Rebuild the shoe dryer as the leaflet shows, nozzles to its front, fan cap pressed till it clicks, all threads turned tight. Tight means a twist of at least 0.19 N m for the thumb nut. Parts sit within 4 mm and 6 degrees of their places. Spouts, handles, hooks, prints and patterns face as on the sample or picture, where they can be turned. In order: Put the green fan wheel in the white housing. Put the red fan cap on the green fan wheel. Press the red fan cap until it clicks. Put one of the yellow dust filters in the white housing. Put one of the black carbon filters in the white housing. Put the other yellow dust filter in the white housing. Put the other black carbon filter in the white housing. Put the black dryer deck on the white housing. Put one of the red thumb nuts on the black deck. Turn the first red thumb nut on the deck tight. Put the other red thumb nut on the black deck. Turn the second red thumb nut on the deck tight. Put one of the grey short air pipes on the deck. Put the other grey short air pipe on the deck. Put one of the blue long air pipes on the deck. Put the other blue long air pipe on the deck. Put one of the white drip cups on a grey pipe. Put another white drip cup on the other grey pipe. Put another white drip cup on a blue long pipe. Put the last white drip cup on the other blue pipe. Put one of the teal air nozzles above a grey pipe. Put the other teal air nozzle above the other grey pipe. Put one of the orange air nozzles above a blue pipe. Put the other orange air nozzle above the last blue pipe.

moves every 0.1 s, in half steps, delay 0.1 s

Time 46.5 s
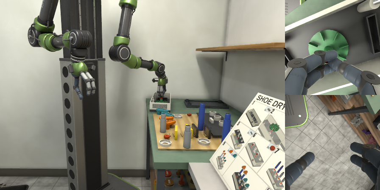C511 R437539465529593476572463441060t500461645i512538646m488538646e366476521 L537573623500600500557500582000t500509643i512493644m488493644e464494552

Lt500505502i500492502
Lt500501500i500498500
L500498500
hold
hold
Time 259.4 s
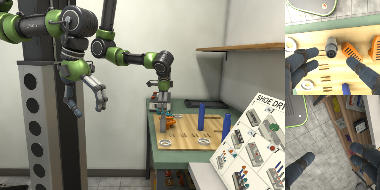C511 R461533387535593488588463469060t500461645i512538646m488538646e376470415 L526559486501600501520499598046t500532645i512469647m488469646e449489513

hold
hold
L501516499t500495500i500505500m500505500
L501534499
L501548499i500505500
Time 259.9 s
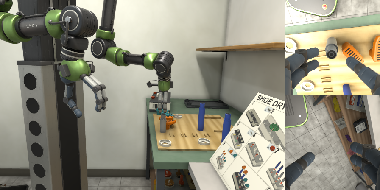C511 R461533387535593488588463469060t500461645i512538646m488538646e376470415 L526561486500600501521500598040t500529645i512472647m488472646e450489513

L501550499t500495500i500505500m500505500
L500540500t500496500i500505500m500505500
L500526500t500496500i500505500
L500514500t500496500i500505500m500505500
Lt500496500i500505500m500504500
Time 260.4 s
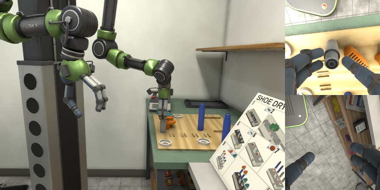C511 R461533387535593488588463469060t500461645i512538646m488538646e376470415 L526569486500600500521500598028t500523645i512479647m488478646e451490512

Lt500496500i500505500m500504500
Lt500496500i500505500m500505500
L500500500t500496500i500505500
Lt500496500i500505500m500504500
L500502500t500498500i500505500m500505500
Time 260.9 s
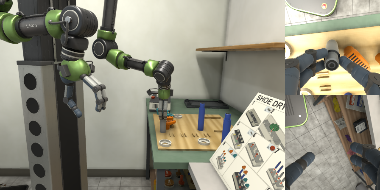C511 R461533387535593488588463469060t500461645i512538646m488538646e376470415 L526569486500600500521500598017t500518645i512485647m488484646e451490512

L500498500t500501500i500500499
L500484500t500497499i500503498m500502499
L499462501t500493498i500505498m500503498
L499430501t500494498i500504499m500501499
L500402506m500502499
